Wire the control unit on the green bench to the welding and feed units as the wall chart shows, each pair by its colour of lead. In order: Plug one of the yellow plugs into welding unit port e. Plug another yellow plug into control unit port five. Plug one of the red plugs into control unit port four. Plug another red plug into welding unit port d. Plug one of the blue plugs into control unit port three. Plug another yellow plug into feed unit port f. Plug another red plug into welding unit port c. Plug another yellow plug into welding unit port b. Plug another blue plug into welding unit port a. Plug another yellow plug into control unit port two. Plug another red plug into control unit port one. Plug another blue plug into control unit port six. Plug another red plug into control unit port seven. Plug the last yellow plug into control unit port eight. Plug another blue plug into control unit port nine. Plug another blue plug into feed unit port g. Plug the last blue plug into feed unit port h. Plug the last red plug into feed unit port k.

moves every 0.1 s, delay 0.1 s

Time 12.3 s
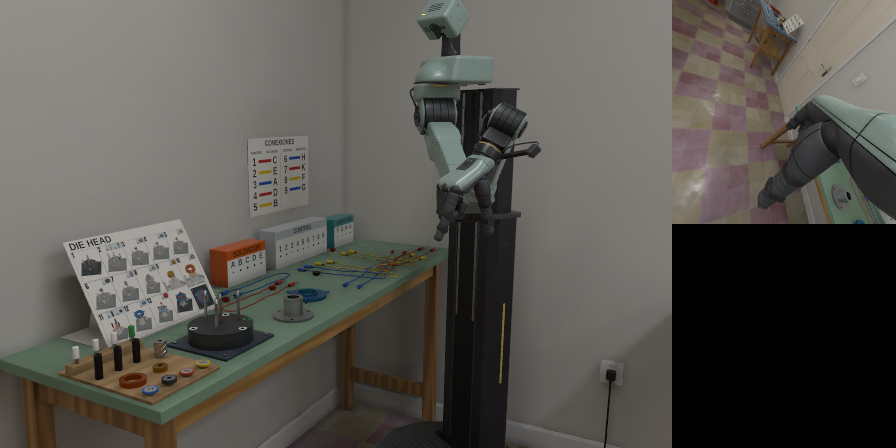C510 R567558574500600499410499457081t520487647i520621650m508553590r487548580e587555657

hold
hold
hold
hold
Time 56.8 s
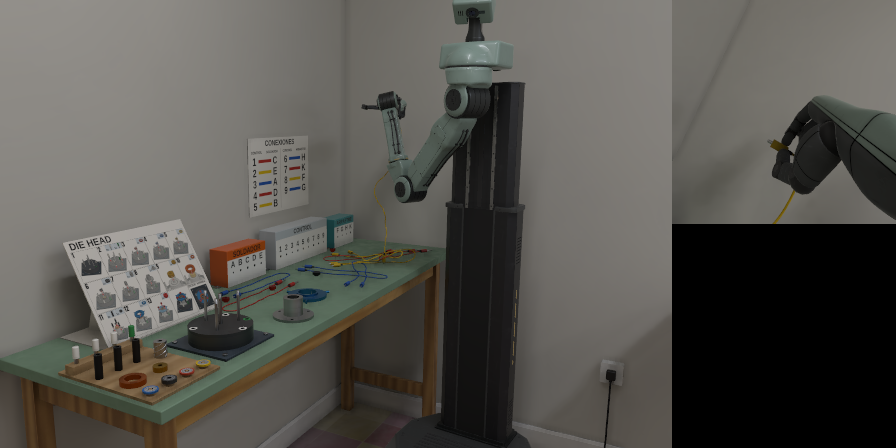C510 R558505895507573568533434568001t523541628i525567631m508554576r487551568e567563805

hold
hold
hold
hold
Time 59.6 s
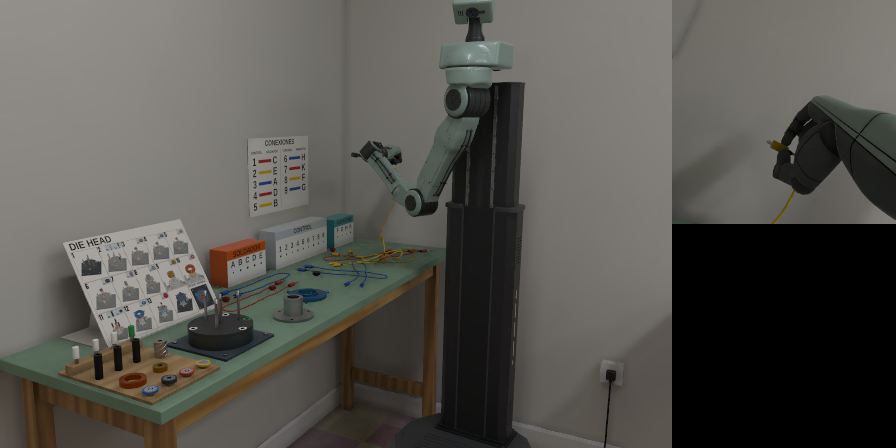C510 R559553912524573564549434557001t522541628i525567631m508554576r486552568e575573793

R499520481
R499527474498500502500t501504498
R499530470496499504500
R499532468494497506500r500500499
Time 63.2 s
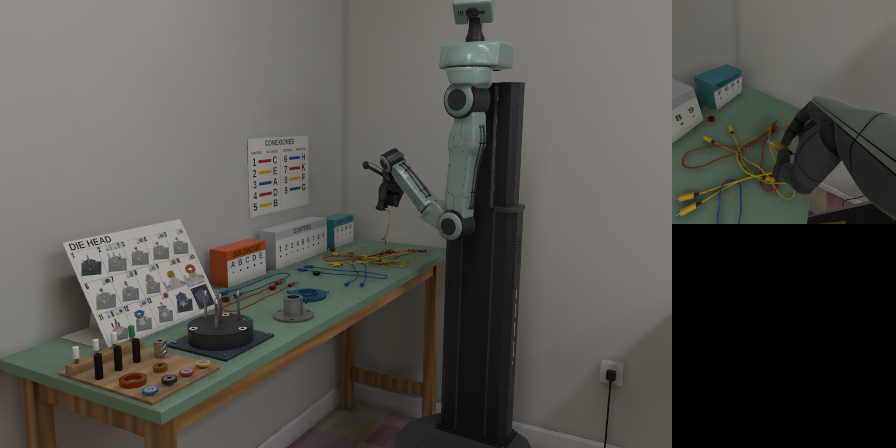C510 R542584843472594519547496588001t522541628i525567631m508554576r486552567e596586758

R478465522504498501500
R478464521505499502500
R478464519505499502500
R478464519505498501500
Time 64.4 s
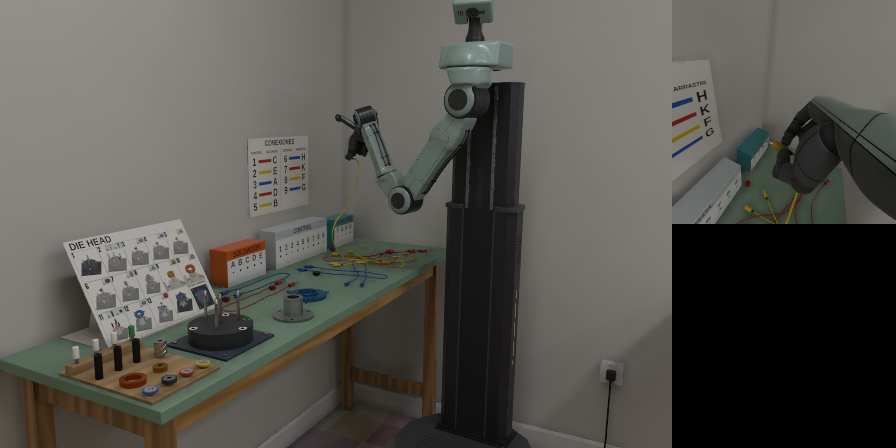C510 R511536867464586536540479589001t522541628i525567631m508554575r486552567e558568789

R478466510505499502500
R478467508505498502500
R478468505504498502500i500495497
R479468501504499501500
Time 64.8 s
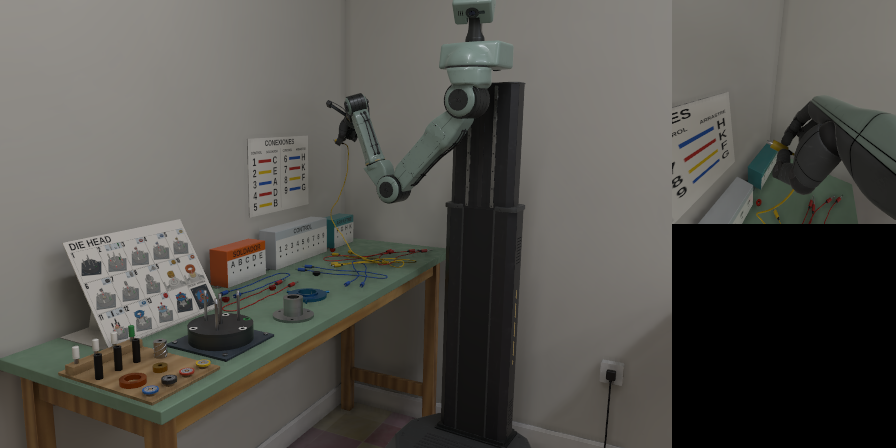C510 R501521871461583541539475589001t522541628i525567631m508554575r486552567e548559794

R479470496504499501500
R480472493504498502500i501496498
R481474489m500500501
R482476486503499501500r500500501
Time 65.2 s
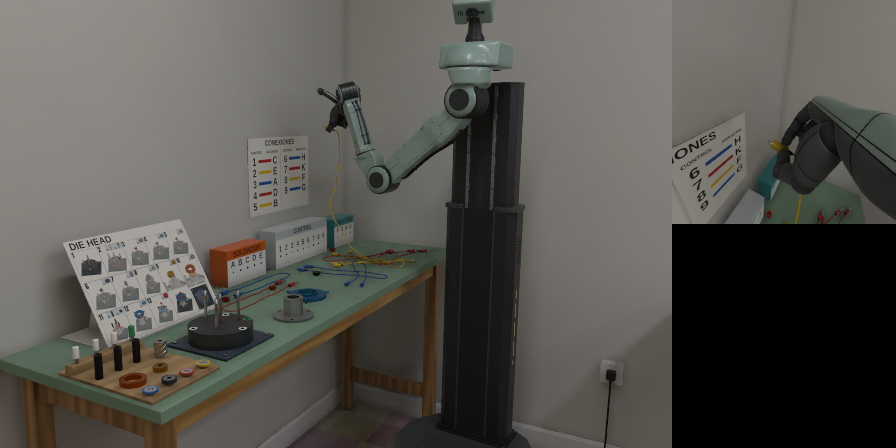C510 R492509869459580544537471588001t522541628i525567631m508554576r486552567e539551794

R482479482503499501500t500504499
R483481479503499501500
R485482476503499501500
R486484474502499501500
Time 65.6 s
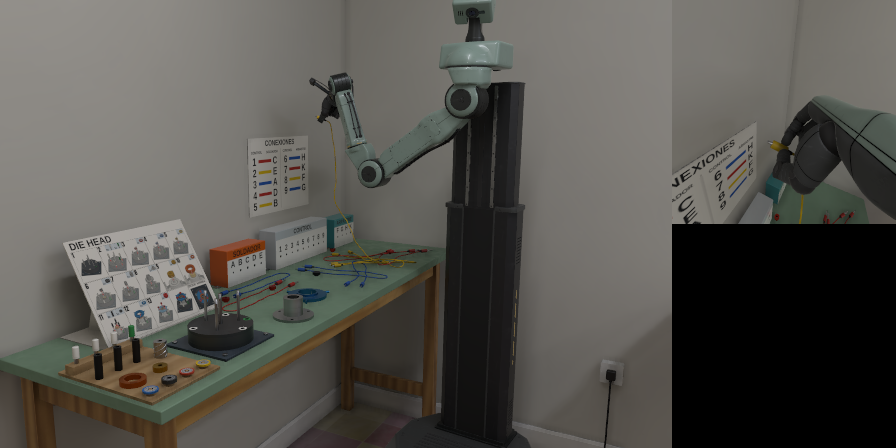C510 R485500860458577547537467587001t522541629i525567631m508554576r486552568e532546789

R486485473501499501500
R487487474501499501500
R489490477
R492492482
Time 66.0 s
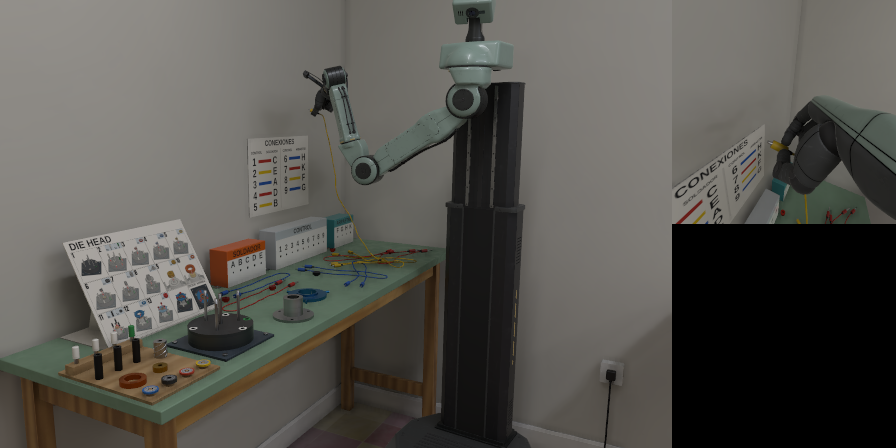C510 R479494849456576548536466587001t522541629i525567631m508554576r486552568e526543782

R495495491
hold
R501500501
hold
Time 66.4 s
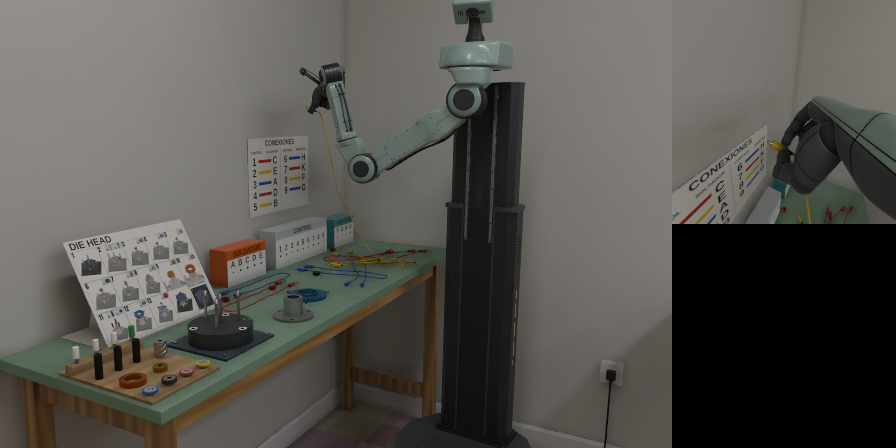C510 R478493846456576548536466587001t522541629i525567631m508554576r486552568e525542780

hold
hold
R499499499
R497494494501500500500
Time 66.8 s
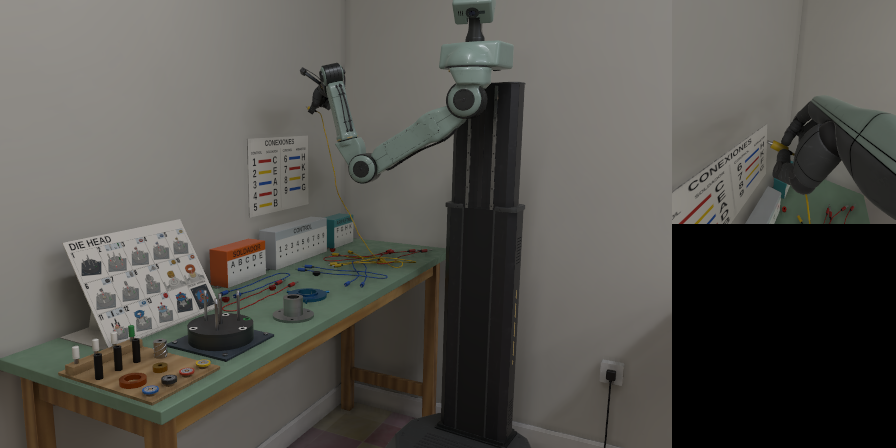C510 R477493846456576548536466587001t522541629i525567631m508554576r486552568e525542780

R495488489502500500500
R493486487
R493487487501499500500
R493488488502499501500
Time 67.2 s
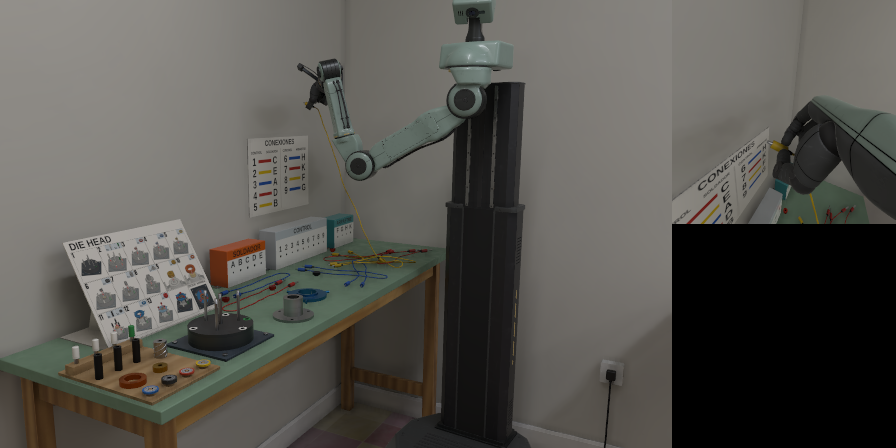C510 R475487841456575549536465586001t522541629i525567631m508554576r486552568e521538777

R493487488503499501500
R494487488
R494488487502500501500
R494488488
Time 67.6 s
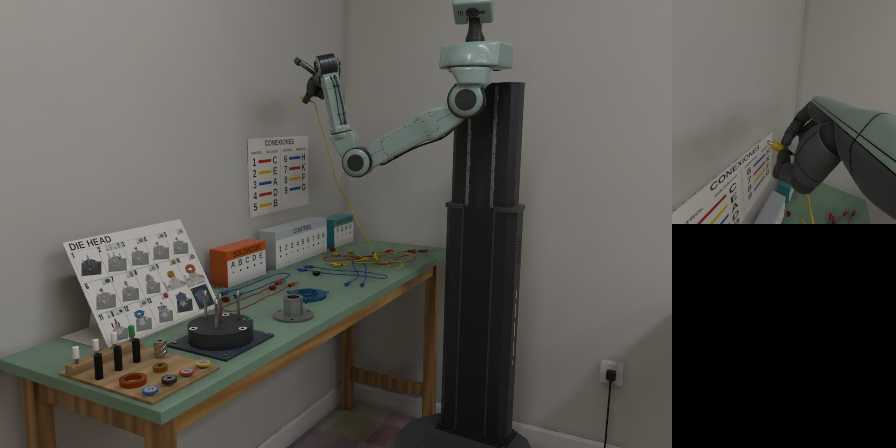C510 R472482836454573551536462585001t522541629i525567631m508554576r486552568e518535773

R494488489500500500500
R494489490
R495490492499500500500
R497494495
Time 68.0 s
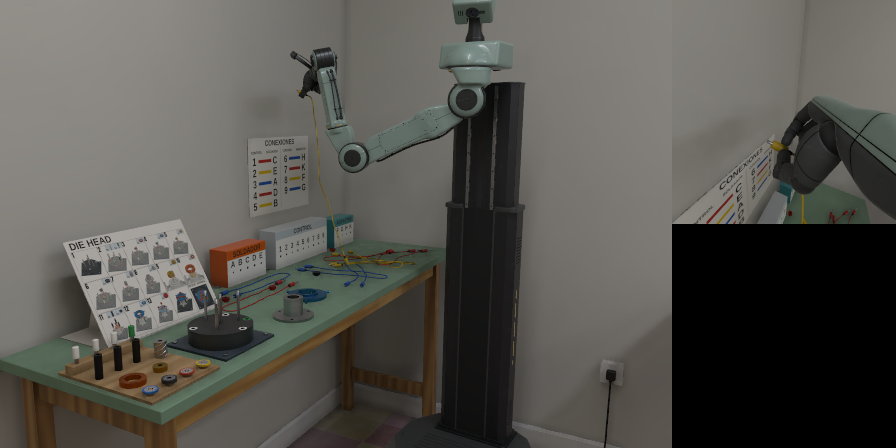C510 R469477832455573551536462585001t522541629i525567631m508554576r486552568e515530770

hold
hold
hold
hold
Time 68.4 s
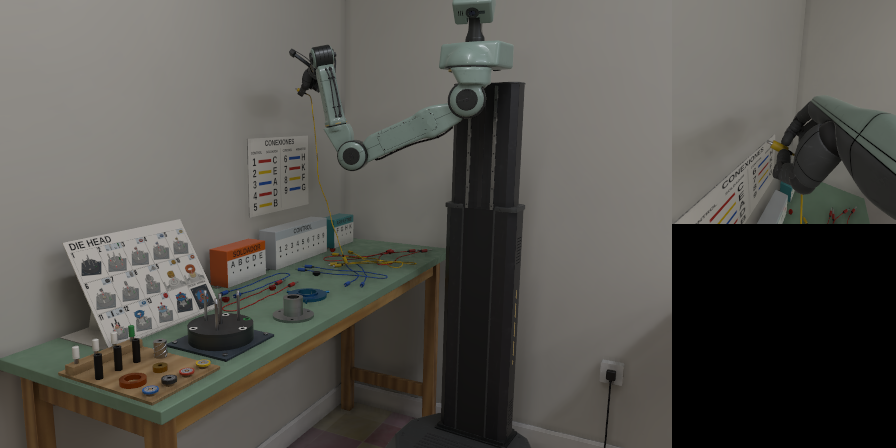C510 R469477831454573551536463586001t522541629i525567631m508554576r486552568e514530769

hold
hold
hold
hold
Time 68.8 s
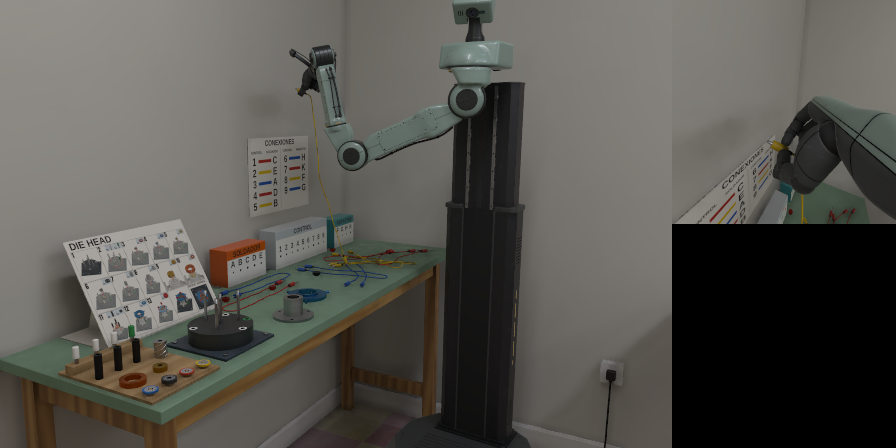C510 R469477831454573551536463586001t522541629i525567631m508554576r486552568e514530769

hold
hold
hold
hold
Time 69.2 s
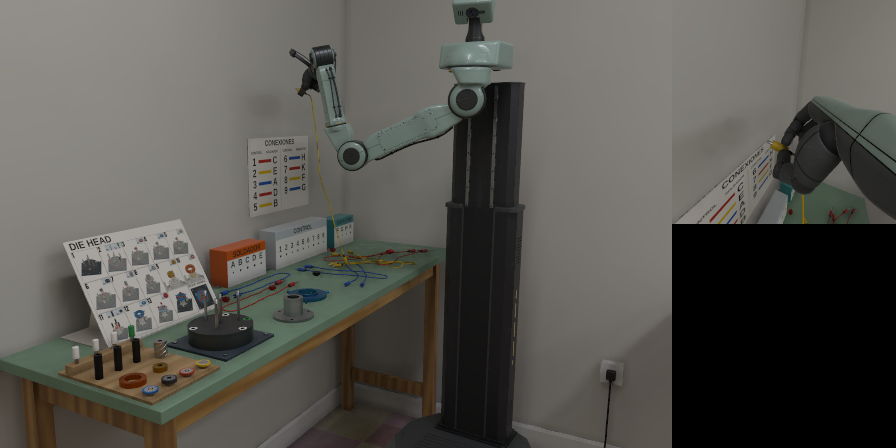C510 R469477831454573551536463586001t522541629i525567631m508554576r486552568e514530769

hold
hold
hold
hold
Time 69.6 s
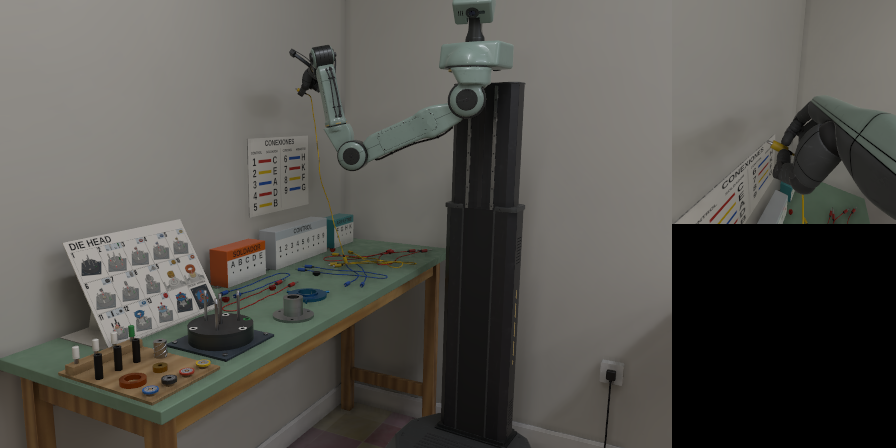C510 R469477831454573551536463586001t522541629i525567631m508554576r486552568e514530769

Rt502504498r500499500
R505499502
R516499508503499500500
R528498513505499501500
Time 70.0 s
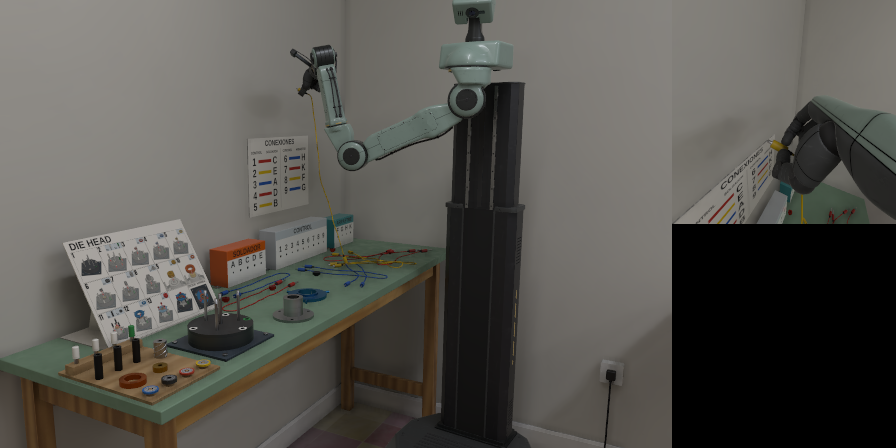C510 R472476833454572552535461585001t523541629i525567631m508554576r486551568e515531771

R537496515505499502500
R539494512505499502500t501505497i501495497
R535493502505499501500t501506497i501494497r500501499
R529491492504499501500t501507497
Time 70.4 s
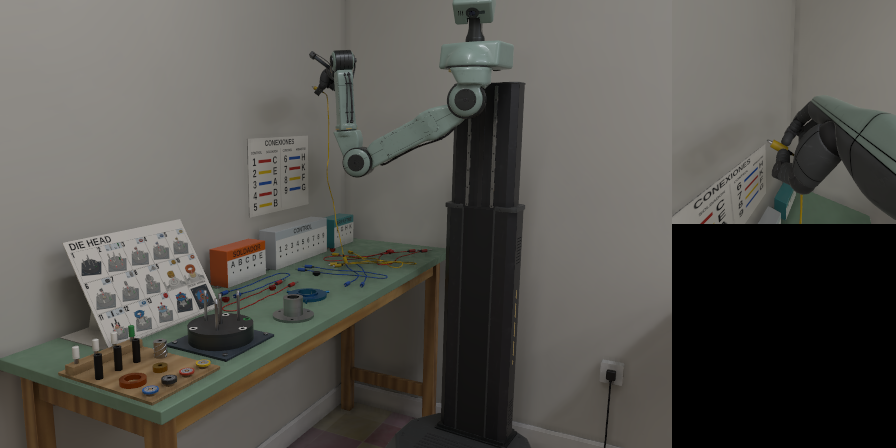C510 R488474837451566556535455583001t523541628i525567631m508554576r486551568e520537776

R522491485503500501500t501508496i501493496
R517490480502500501500t501508497m500500499
R514489476502500501500
R513488473t501509496i502492496
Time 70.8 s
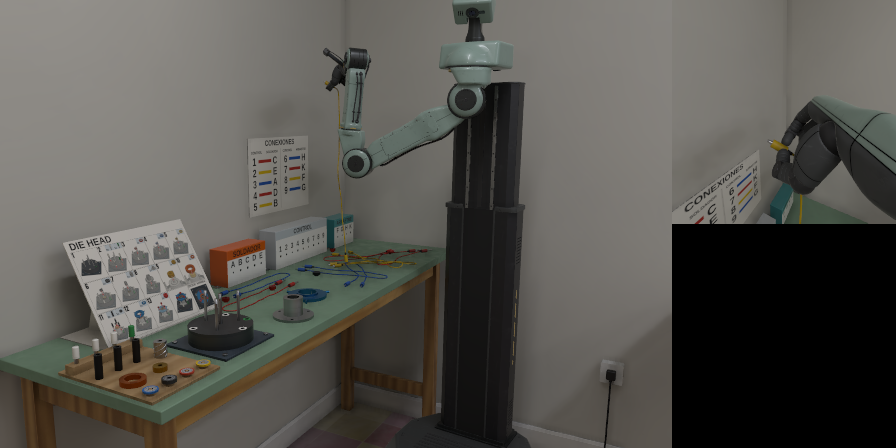C510 R496469829449563559535453581001t523541629i525567631m508554576r486552567e518536771

R512486466501499501500
R510485459501498501500
R508485454500498501500
R506485450499498501500
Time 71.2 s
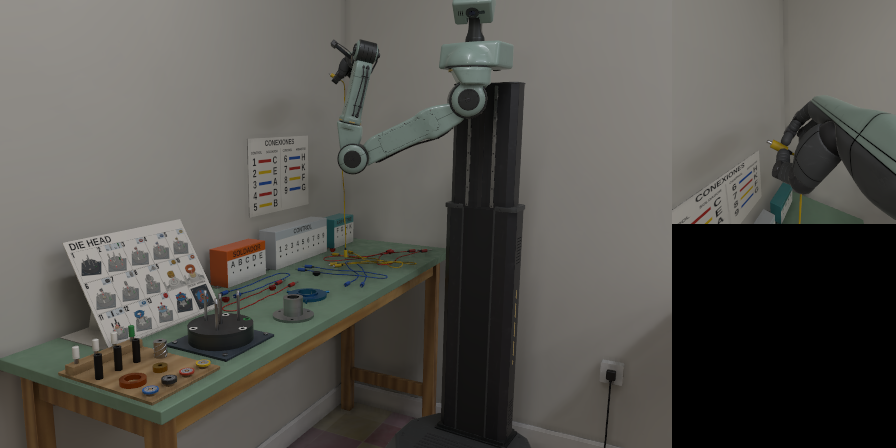C510 R501463812446561558534452581000t523541628i526567631m508554575r486552567e512530755

R504487449498497501500
R502488449497496501500
R499490449496496501500
R496492449496495501500
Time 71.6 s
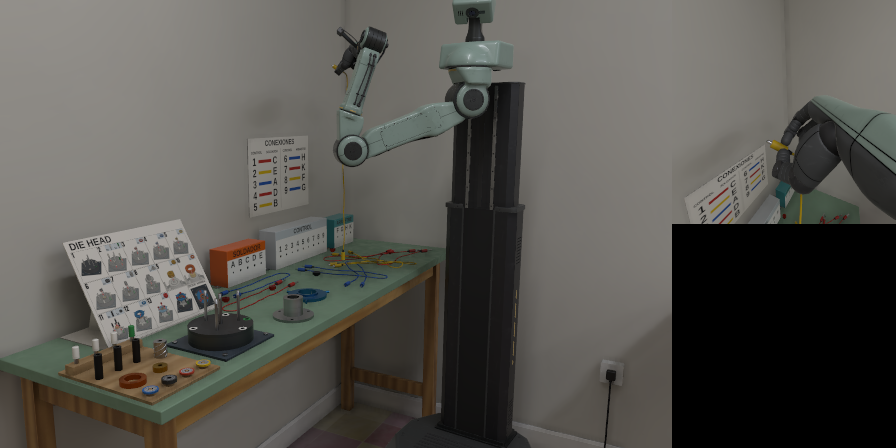C510 R502458790442562553530456585000t523541628i526567631m508554575r486552567e511522730

R493494449497495501500
R491496449498496502500
R489499448499496502500
R488500449501496502500
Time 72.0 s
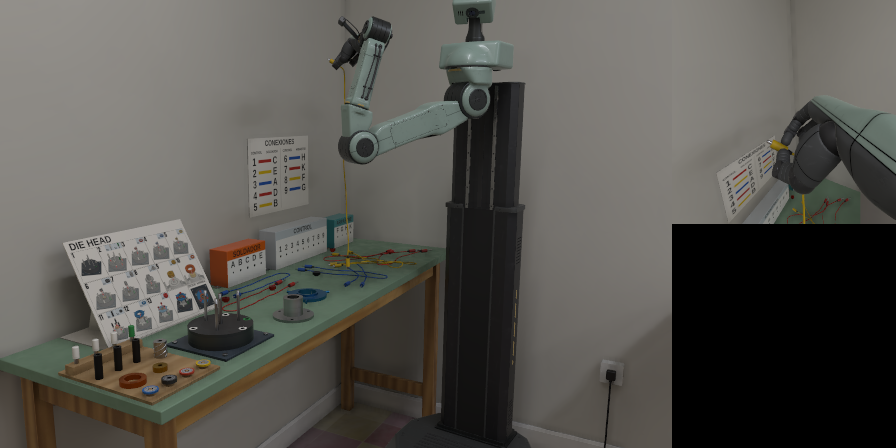C510 R498456767437562547526460588000t523541628i526567631m508554575r486552567e518521708

R487501450501496502500
R486502450501496502500
R486502450501497503500
R486502450501497503500
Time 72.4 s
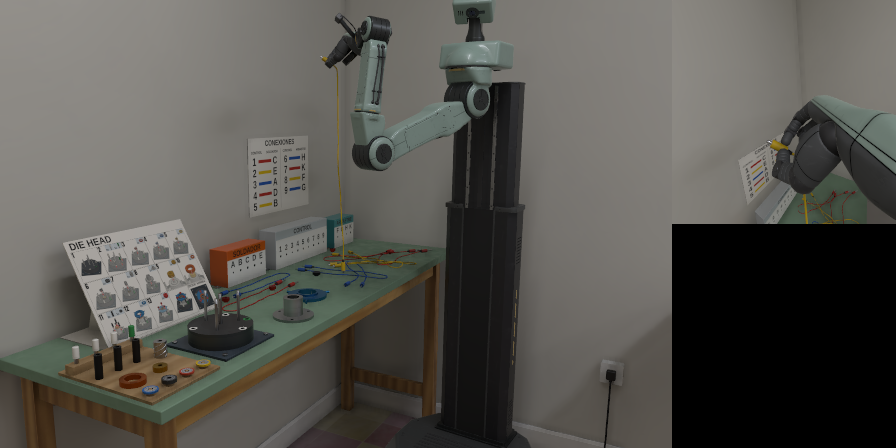C510 R491457744433559545523459588000t523541628i526567631m508554575r486552567e529524693

R486503450501496502500
R486505451501496502500
R487508452500497502500
R487512453500497502500
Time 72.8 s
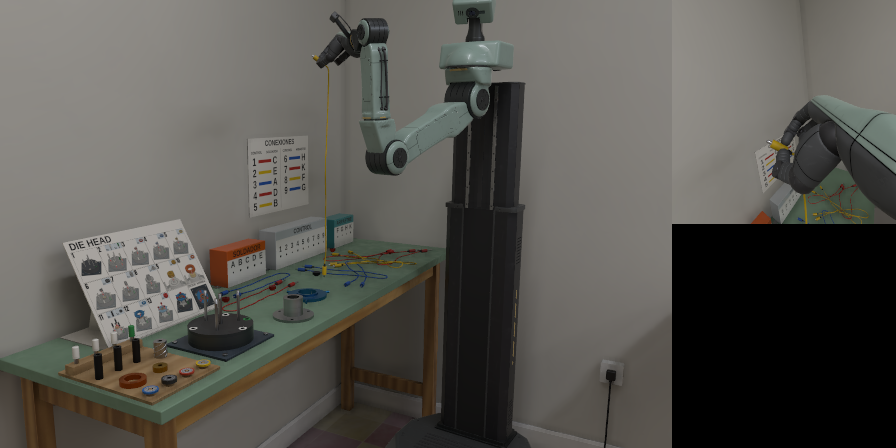C510 R485459722429556543521458588000t523541628i526567631m508554575r486552567e537526685

R488518458501497502500
R490523465
R493526476500498500500
R496525486
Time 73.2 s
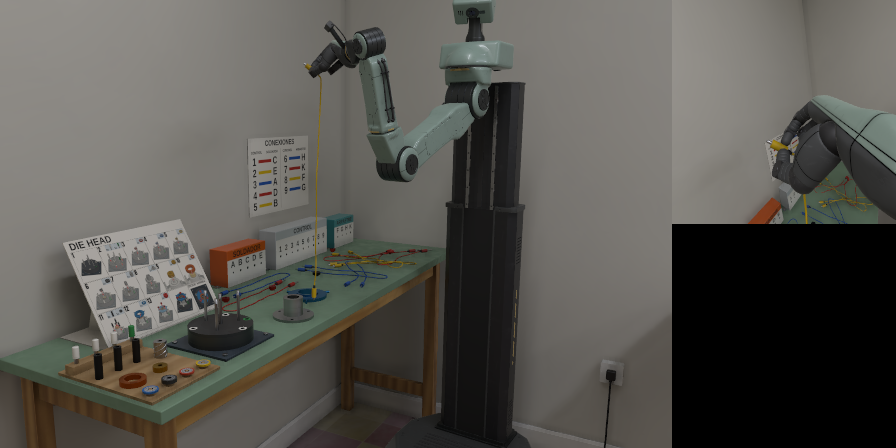C510 R481468706427554542519457588000t523541628i526567631m508554575r486552567e544532682

R498522492t501508497
R499515496t500507497i500493496
R499507498t501504498i500496498
Rt500503498
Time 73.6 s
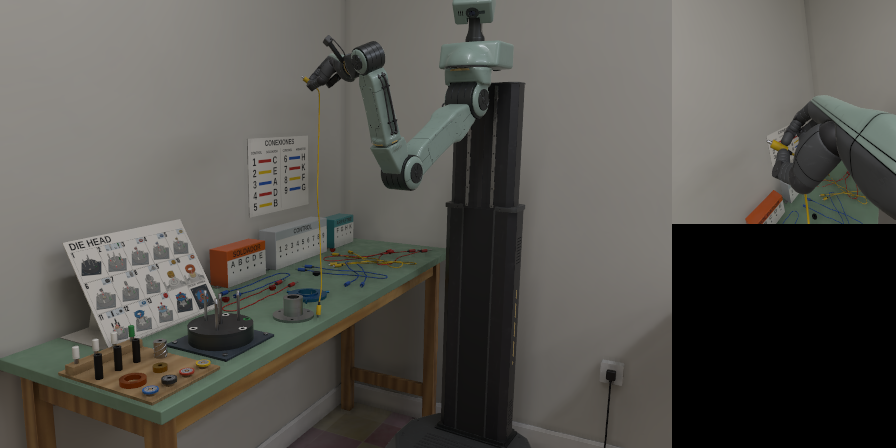C510 R480475704426554541519457589001t522541629i525567631m508554575r486552567e546537684

Rm500500501
Rr500499501
hold
hold
